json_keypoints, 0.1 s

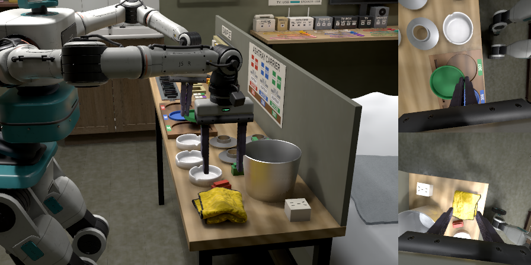R 549 -347 128, 0 0 -100, -100 -9 0, 70. L 475 237 67, -8 0 -100, -99 -13 8, 4. Base. Camera 435 -1337 606, 5 93 -36, 100 -6 0
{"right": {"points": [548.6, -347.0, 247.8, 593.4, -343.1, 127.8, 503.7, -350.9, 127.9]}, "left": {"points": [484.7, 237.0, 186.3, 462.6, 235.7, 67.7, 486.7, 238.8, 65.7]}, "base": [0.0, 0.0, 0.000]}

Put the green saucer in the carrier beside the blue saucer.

{"right": {"points": [548.5, -347.1, 247.8, 593.4, -343.1, 127.9, 503.7, -351.1, 127.8]}, "left": {"points": [454.0, 217.3, 187.8, 430.3, 217.1, 69.8, 450.2, 217.5, 67.5]}, "base": [-0.1, 0.0, 0.000]}
